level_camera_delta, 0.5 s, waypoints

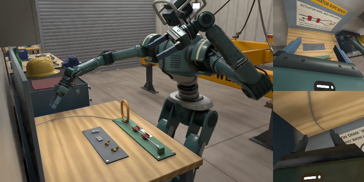R -484 474 1237, -48 78 -41, 48 -16 -86, 74. L 70 130 891, -88 48 -6, -19 -21 96, 110. Base. Camera 558, -1 31 95, 100 2 0

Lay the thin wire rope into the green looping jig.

R475548491515488513500 B500500500
